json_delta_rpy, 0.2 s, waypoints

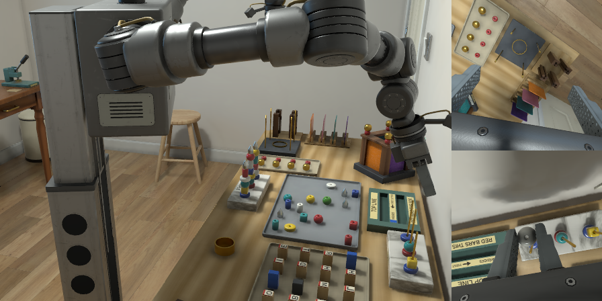R 680 -282 161, 39 -14 -91, -33 -94 0, 23. L 447 380 333, 0 0 -100, 0 100 0, 110. Camera 200 -1146 592, 6 93 -36, 100 -6 0

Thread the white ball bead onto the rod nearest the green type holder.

{"right": {"position": {"x": -11.4, "y": 6.7, "z": -1.2}, "grip": 0.16}, "left": {"position": {"x": 0.0, "y": -0.1, "z": 0.0}}}
